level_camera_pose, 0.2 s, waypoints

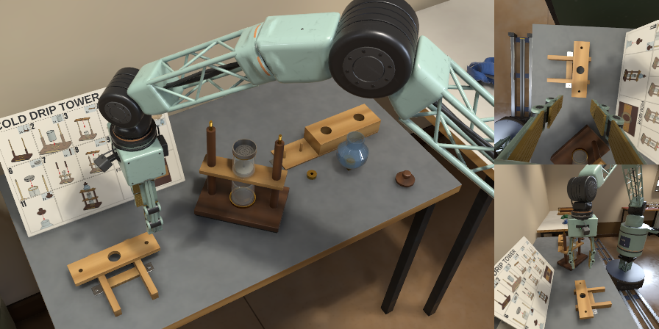R -191 1113 870, 2 100 0, -42 1 91, 73. Base. Camera 1275, 2 74 67, 100 -3 0
R452778467502600500458501591073 B500500500

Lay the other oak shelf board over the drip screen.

R441785463500600500454500589073
